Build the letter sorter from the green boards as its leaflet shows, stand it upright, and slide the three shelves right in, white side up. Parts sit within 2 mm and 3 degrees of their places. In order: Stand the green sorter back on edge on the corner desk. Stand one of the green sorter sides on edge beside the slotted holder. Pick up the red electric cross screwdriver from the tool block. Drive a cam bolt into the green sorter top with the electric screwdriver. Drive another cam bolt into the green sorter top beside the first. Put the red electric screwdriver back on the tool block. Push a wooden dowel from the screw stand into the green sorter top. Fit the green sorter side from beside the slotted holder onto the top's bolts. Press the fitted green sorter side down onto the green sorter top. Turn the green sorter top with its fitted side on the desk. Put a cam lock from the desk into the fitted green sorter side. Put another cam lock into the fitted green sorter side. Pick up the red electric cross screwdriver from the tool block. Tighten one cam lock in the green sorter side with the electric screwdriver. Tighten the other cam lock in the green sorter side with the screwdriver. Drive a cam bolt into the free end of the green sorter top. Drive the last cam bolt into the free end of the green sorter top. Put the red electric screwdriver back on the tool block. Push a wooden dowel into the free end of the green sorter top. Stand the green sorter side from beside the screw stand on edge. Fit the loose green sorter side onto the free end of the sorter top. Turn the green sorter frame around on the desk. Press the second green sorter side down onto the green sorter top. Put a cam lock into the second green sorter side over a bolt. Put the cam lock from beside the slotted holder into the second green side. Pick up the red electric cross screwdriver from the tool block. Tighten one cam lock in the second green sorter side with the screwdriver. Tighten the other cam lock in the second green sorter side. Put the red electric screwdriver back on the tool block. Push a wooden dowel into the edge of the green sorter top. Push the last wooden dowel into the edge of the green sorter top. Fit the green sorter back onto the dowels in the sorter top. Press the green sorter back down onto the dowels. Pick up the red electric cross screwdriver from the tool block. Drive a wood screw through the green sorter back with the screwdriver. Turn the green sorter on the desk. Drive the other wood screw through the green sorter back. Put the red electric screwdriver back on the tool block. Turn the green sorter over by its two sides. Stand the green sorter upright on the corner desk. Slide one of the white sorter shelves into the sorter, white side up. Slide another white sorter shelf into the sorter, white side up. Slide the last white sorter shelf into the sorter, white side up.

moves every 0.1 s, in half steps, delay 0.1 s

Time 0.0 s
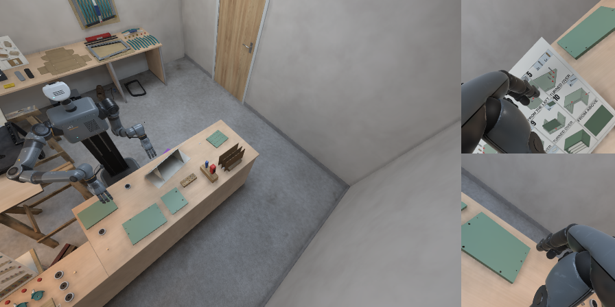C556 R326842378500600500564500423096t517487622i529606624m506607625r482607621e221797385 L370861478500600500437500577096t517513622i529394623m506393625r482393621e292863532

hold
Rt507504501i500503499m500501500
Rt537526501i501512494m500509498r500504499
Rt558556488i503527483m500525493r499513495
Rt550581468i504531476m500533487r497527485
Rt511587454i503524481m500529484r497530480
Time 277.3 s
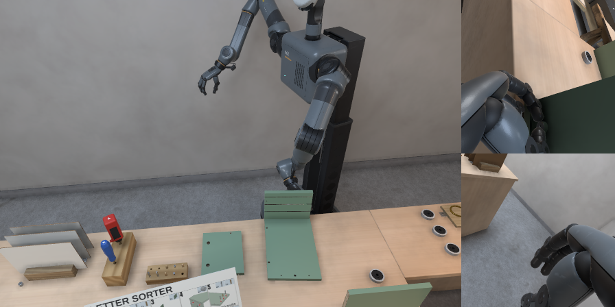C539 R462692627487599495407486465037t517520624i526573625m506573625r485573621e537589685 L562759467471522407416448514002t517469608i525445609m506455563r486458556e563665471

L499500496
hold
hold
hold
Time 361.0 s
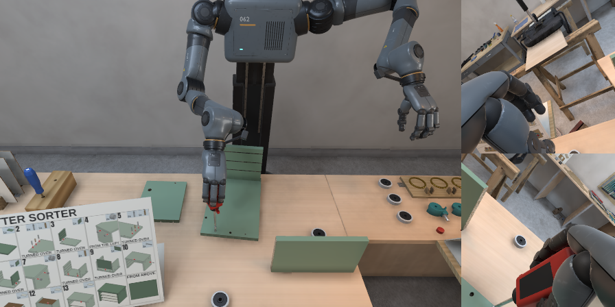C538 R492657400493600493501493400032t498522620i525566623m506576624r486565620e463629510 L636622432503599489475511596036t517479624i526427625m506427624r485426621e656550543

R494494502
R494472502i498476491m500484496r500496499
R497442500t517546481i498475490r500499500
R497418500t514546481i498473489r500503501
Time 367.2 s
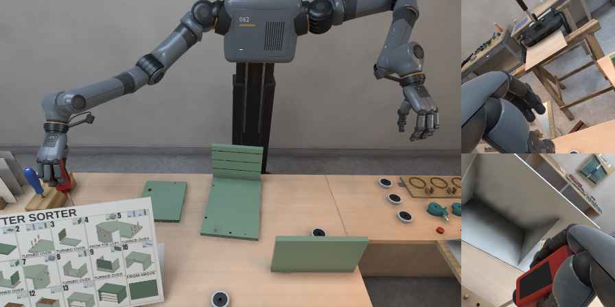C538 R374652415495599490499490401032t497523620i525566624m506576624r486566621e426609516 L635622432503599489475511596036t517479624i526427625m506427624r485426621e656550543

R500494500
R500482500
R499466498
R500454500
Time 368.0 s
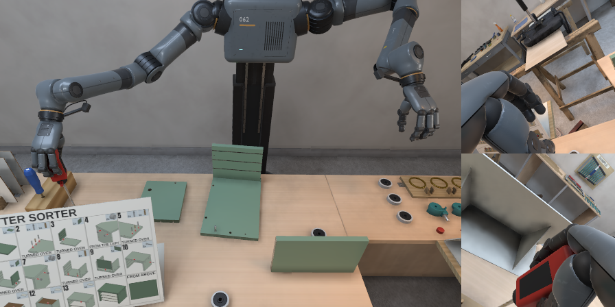C538 R374641415495599490499490400032t497522620i525566624m506576624r486566621e424608516 L635622432503599489475511596036t517479624i526427625m506427624r485426621e656550543

hold
hold
R515482506502500499500
R530464512
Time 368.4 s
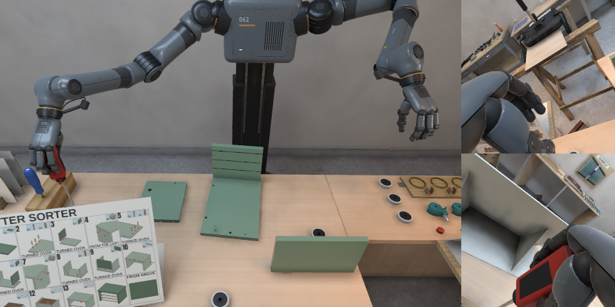C538 R374640415495599490499490400032t497522620i525566624m506576624r486566621e424607516 L635622432503599490475511596036t517479624i526427625m506427624r485426621e656550543

R548444519502500499500
R564430524503500498500
R577420526506500498500
R585420525506500498500
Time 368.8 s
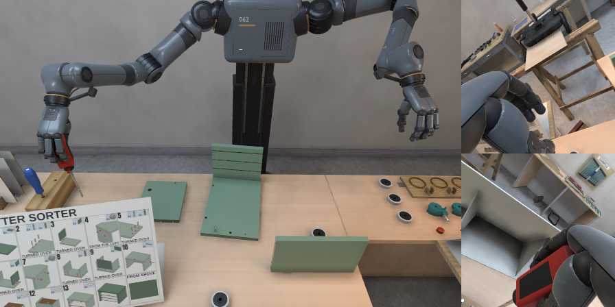C538 R386627419497600492499492400032t497522620i525566624m506576624r486566621e423612523 L635622432503599490475511596036t517479624i526427625m506427624r485426621e656550543

R590424518
R597432510505500496500
R606442503506500498500
R610454495504500499500
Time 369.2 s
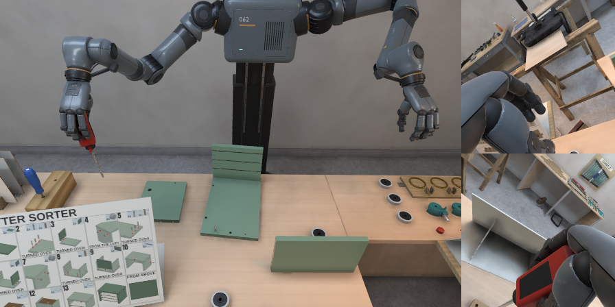C538 R406612423498600496499496400032t497522620i525566624m506576624r486566621e425613522 L635622432503599490475511596036t517479624i526427625m506427624r485426621e656550543

R615466484
R616480476503500500500
R616490473
R617494474
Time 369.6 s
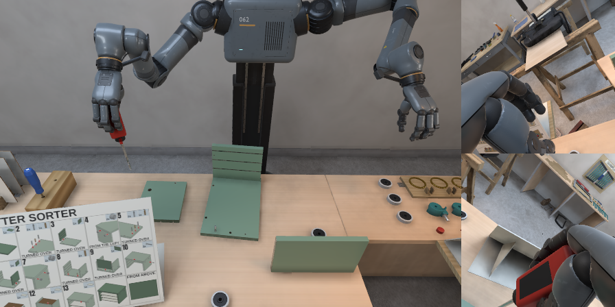C538 R428607421497600498498498400032t497522620i525566624m506576624r486566621e429614517 L635622432503599489475511596036t517479624i526427625m506427624r485426621e656550543

R619496480
R619498486
R618500492
R619504496497500500500
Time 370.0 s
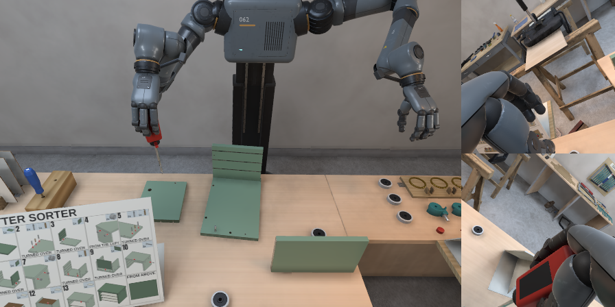C538 R454606416497600498498498400032t497522620i525566624m506576624r486566621e437615510 L635622432503599490475511596036t517479624i526427625m506427624r485426621e656550543

R617510497496500501500
R616520496
R610536488497498500500
R600552478496498501500
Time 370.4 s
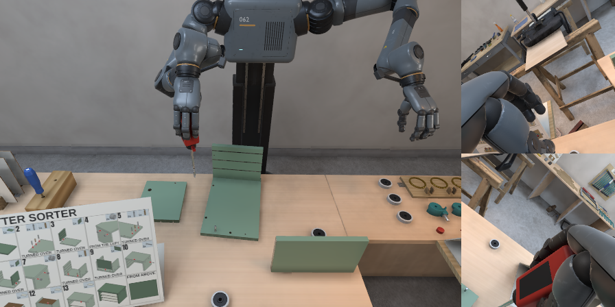C538 R483610415496600496498496400032t497522620i525566624m506576624r486566621e449618503 L635622432503599490475511596036t517479624i526427625m506427624r485426621e656550543

R593564470
R585570466494498499500
R576580461
R565582459
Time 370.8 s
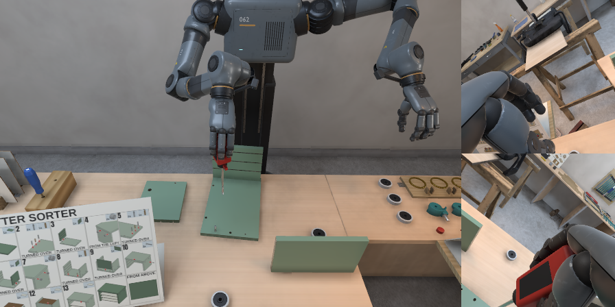C538 R503625408496600493499493400032t497522620i525566624m506576624r486566621e459620501 L635622432503599490475511596036t517479624i526427625m506427624r485426621e656550543

R558580460497498500500
R551572465494498499500
R537554473
R522532483
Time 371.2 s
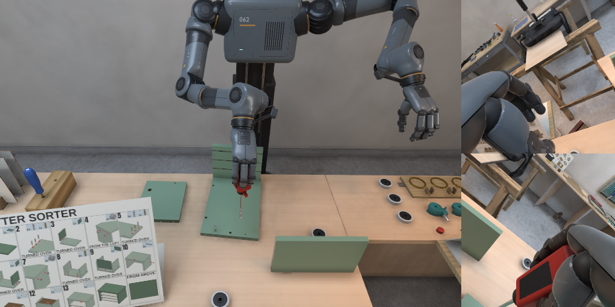C538 R514641400496600492500492400032t497522620i525566624m506576624r486566621e466621500 L635622432503599490475511596036t517479624i526427625m506427624r485426621e656550543

R509514493
hold
hold
hold
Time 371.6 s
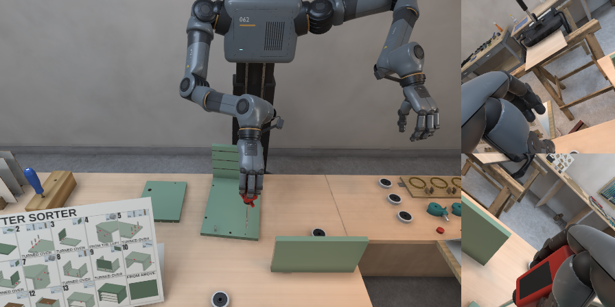C538 R518646398496600491500491400032t497522620i525566624m506576624r486566621e468621499 L635622432503599490475511596036t517479624i526427625m506427624r485426621e656550543

hold
hold
R498512501
R498526501498502501500
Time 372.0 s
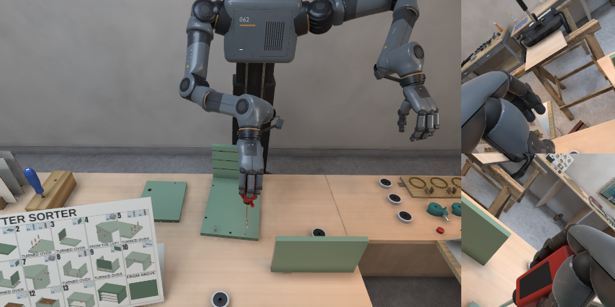C538 R517647398496599491500491400032t497522620i525566624m506576624r486566621e468621500 L635622432503599490475511596036t517479624i526427625m506427624r485426621e656550543

R498526501
R500518500
R500510500
hold
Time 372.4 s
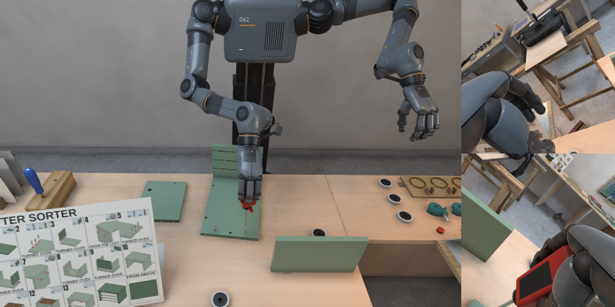C538 R517652398496599490499490400032t497522620i525566624m506576624r486566621e469622501 L635622432503599490475511596036t517479624i526427625m506427624r485426621e656550543

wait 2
R500496503
R499498506
R499500506t518543485i498476490m500482494
R500502503
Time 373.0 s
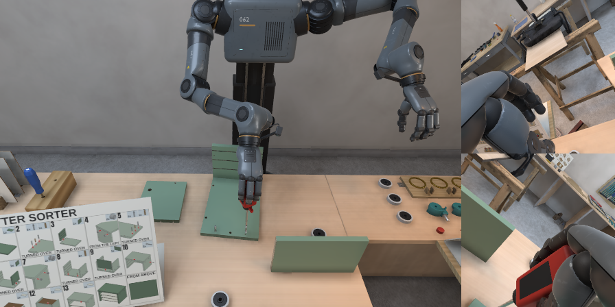C538 R517652398496599490499490400032t497522620i525566624m506576624r486566621e469623501 L635622432503599490475511596036t517479624i526427625m506427624r485426621e656550543

R500502503
R500504503
R500504500
R500502500r501498499
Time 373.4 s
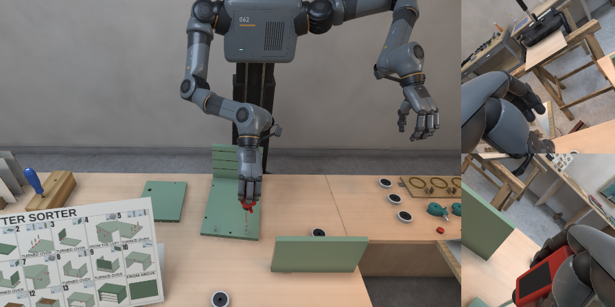C538 R517653398496599490499490400032t498522620i525566624m506576624r486565621e469623502 L635622432503599490475511596036t517479624i526427625m506427624r485426621e656550543

R501502502
R501502502
R500504503t516543484r501495498
R498498501
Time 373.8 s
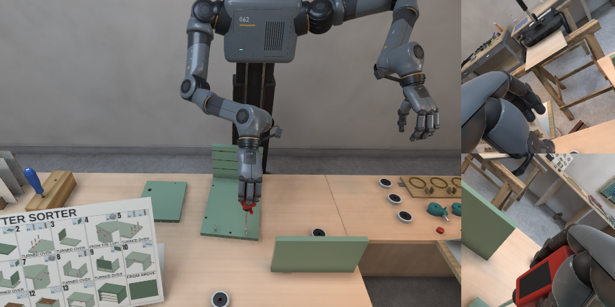C538 R517654398496599490499490401032t498522620i525566624m506576624r486566621e469623502 L635622432503599489475511596036t517479624i526427625m506427624r485426621e656550543

hold
hold
Rr501494498
hold
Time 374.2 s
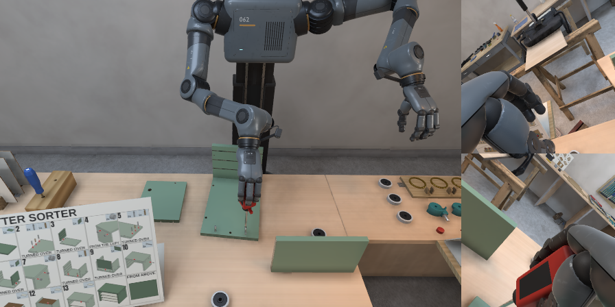C538 R517654398496599490499490400032t497522620i525566624m506575624r486565620e469623502 L635622432503599490475511596036t517479624i526427625m506427624r485426621e656550543

hold
R501496502
R503494500
R503496500
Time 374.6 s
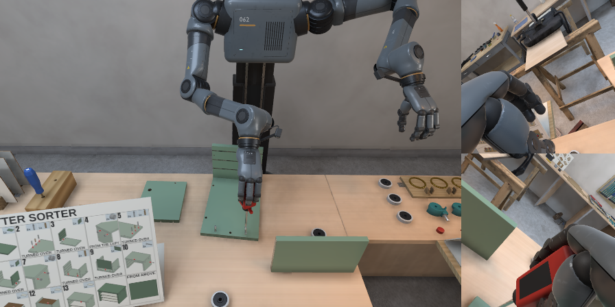C538 R517654398496599490499490400032t498522620i525566624m506575624r486565620e469623502 L635622432503599490475511596036t517479624i526427625m506427624r485426621e656550543

R501498502
R500502503
R501502502
R500504500
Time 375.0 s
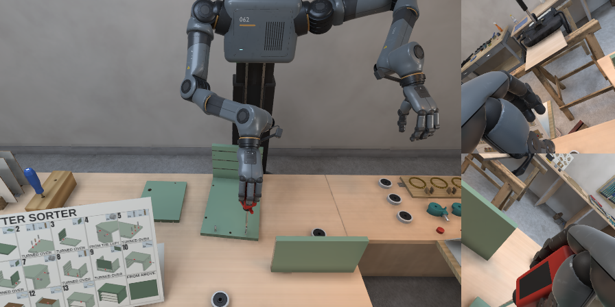C538 R518654398496599490499490401032t497522620i525566624m506575624r486565620e469623502 L635622432503599489475511596036t517479624i526427625m506427624r485426621e656550543

R500498500
hold
hold
R498498501
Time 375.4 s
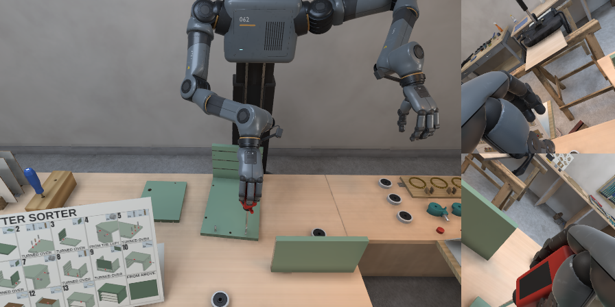C538 R518654398496599490499490400032t497522620i525566624m506575624r486565620e469623502 L635622432503599490475511596036t517479624i526427625m506427624r485426621e656550543

hold
hold
hold
R501496502
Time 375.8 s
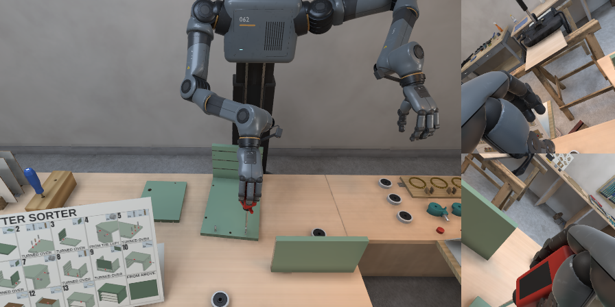C538 R518654399496599490499490400032t497522620i525566624m506575624r486565620e469623502 L635622432503599489475511596036t517479624i526427625m506427624r485426621e656550543

hold
R501498502
R501500502
R500502503
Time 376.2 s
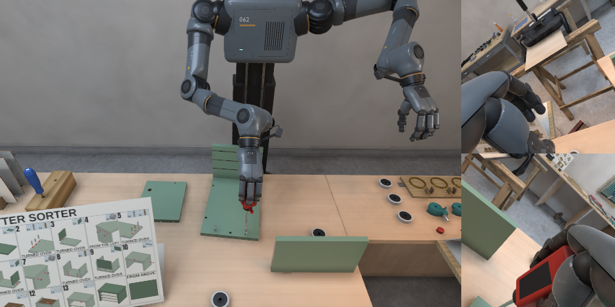C538 R518654399496599490499490400032t497522620i525566624m506575624r486565620e469623502 L635622432503599490475511596036t517479624i526427625m506427624r485426621e656550543

R498504501
R500498500
hold
hold
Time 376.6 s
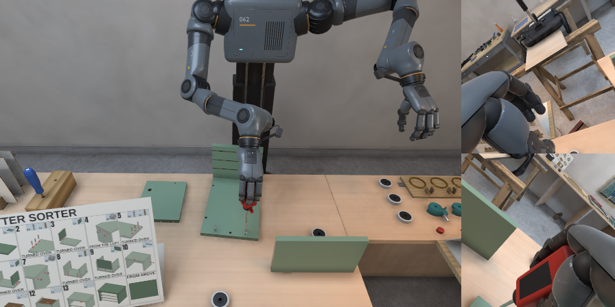C538 R518654399496599490499490400032t497522620i525566624m506575624r486565620e469623502 L635622432503599489475511596036t517479624i526427625m506427624r485426621e656550543

hold
hold
hold
R498498501
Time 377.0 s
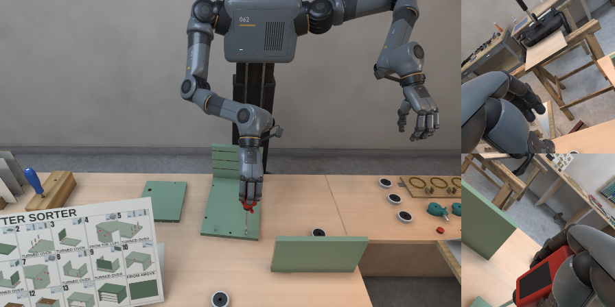C538 R518654399496599490499490400032t497522620i525566624m506575624r486565620e469623502 L635622432503599489475511596036t517479624i526427625m506427624r485426621e656550543

R497496500
R496496498
R499498498
R500500500
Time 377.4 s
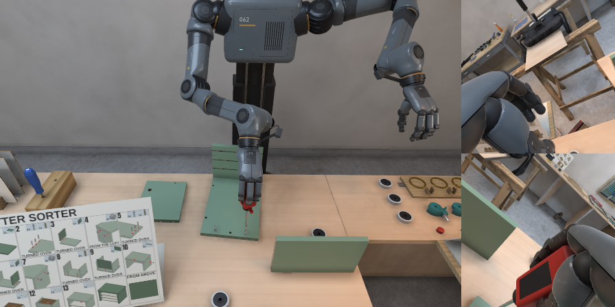C538 R517654398496599490499490400032t497522620i525566624m506575624r486565620e469623502 L635622432503599490475511596036t517479624i526427625m506427624r485426621e656550543

R500502500
R498504501
R500498500
hold
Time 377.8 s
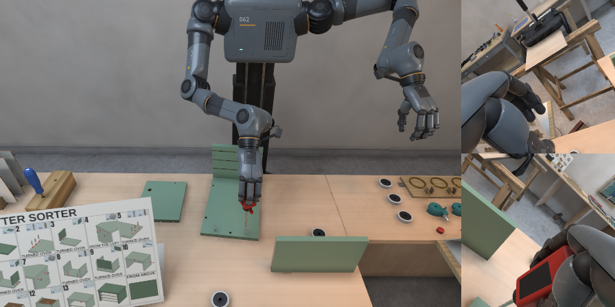C538 R518654399496599490499490401032t497522620i525566624m506575624r486565620e469623502 L635622432503599489475511596036t517479624i526427625m506427624r485426621e656550543

R500498500
Rr501495499
hold
hold
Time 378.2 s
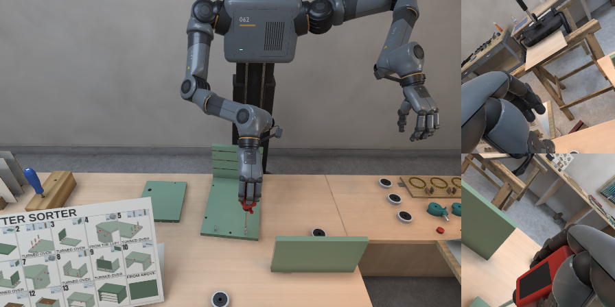C538 R518654398496599490499490400032t497522620i525566624m506575624r486565620e469623502 L635622432503599490475511596036t517479624i526427625m506427624r485426621e656550543

Rr501497499
R500496500
R501496502
hold
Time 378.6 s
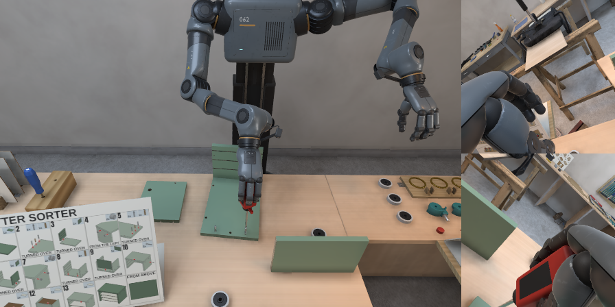C538 R518654398496599490499490400032t497522620i525566624m506575624r486566621e469623502 L635622432503599490475511596036t517479624i526427625m506427624r485426621e656550543

R500500503
R500502503
R498504501
R500498500
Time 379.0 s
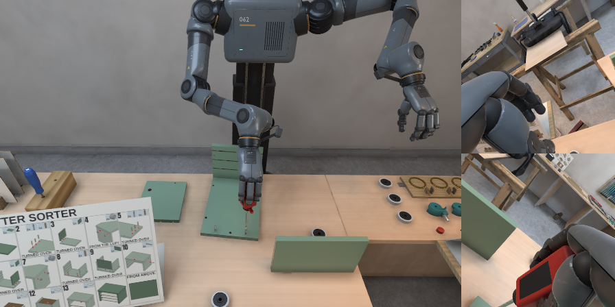C538 R518654399496599490499490401032t497522620i525566624m506575624r486566621e469623502 L635622432503599489475511596036t517479624i526427625m506427624r485426621e656550543

Rr501495499
hold
hold
Rr501498499
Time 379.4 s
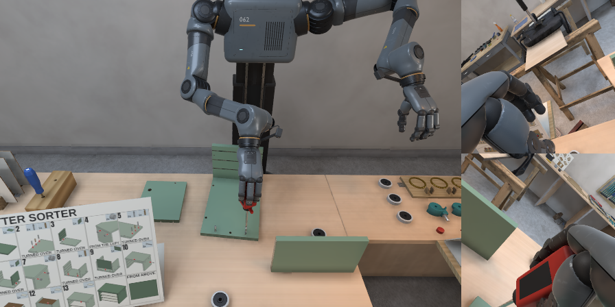C538 R518654399496599490499490400032t497522620i525566624m506575624r486565621e469623502 L635622432503599490475511596036t517479624i526427625m506427624r485426621e656550543

hold
hold
R499496498r501494499
R498496497
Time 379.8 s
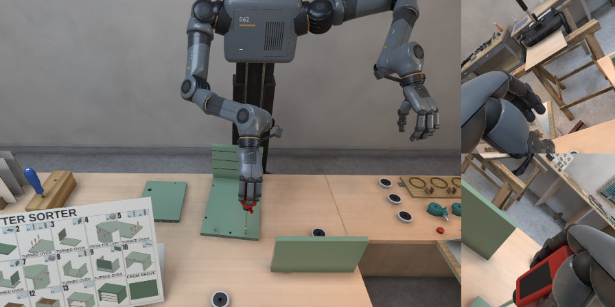C538 R518654399496599490499490400032t497522620i525566624m506575624r486566620e469623502 L635622432503599489475511596036t517479624i526427625m506427624r485426621e656550543

R497498500
R498500501r501500500
R500502500
R501502502
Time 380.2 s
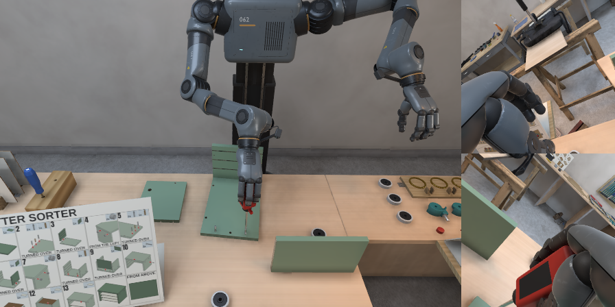C538 R517654398496599490499490400032t497522620i525566624m506575624r486566621e469623502 L635622432503599490475511596036t517479624i526427625m506427624r485426621e656550543

R501502502r501497499
R498504501
R500498500
hold
